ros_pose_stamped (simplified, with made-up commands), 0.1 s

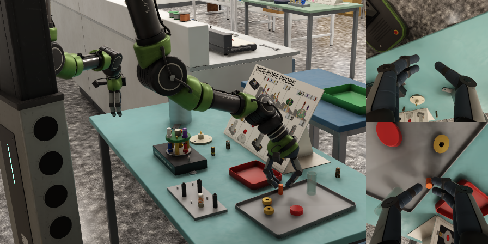R 497 -339 804, 0 0 -100, -53 85 0, 18, tips 0 -18 145, 12 18 146, -12 17 146. L 373 391 886, 0 0 -100, 64 77 0, 30, tips 0 24 145, 12 -23 146, -12 -22 146. Base. Camera -549 -1254 1511, 56 75 -34, 79 -61 -5
right_pose: {position: {x: 0.4967, y: -0.3395, z: 0.8044}, orientation: {x: 0.275, y: -0.961, z: 0.001, w: 0.000}}
right_gripper: {position: 0.0185}
right_thumb: {thumb_x: 0.0000, thumb_y: -0.0181, thumb_z: 0.1450}
right_index: {index_x: 0.0115, index_y: 0.0176, index_z: 0.1464}
right_middle: {middle_x: -0.0115, middle_y: 0.0175, middle_z: 0.1463}
left_pose: {position: {x: 0.3730, y: 0.3910, z: 0.8858}, orientation: {x: 0.339, y: 0.941, z: -0.002, w: 0.001}}
left_gripper: {position: 0.0298}
left_thumb: {thumb_x: 0.0000, thumb_y: 0.0241, thumb_z: 0.1449}
left_index: {index_x: 0.0115, index_y: -0.0231, index_z: 0.1464}
left_middle: {middle_x: -0.0115, middle_y: -0.0224, middle_z: 0.1464}
base: {forward: 0.0000, left: 0.0000, turn_left: 0.000}

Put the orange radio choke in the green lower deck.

right_pose: {position: {x: 0.4966, y: -0.3398, z: 0.7977}, orientation: {x: 0.275, y: -0.961, z: 0.001, w: 0.000}}
right_gripper: {position: 0.0111}
right_thumb: {thumb_x: 0.0000, thumb_y: -0.0141, thumb_z: 0.1450}
right_index: {index_x: 0.0115, index_y: 0.0136, index_z: 0.1464}
right_middle: {middle_x: -0.0115, middle_y: 0.0135, middle_z: 0.1463}
left_pose: {position: {x: 0.3729, y: 0.3909, z: 0.8858}, orientation: {x: 0.339, y: 0.941, z: -0.002, w: 0.001}}
left_gripper: {position: 0.0299}
left_thumb: {thumb_x: 0.0000, thumb_y: 0.0236, thumb_z: 0.1448}
left_index: {index_x: 0.0115, index_y: -0.0232, index_z: 0.1463}
left_middle: {middle_x: -0.0115, middle_y: -0.0224, middle_z: 0.1462}
base: {forward: 0.0001, left: -0.0001, turn_left: 0.000}
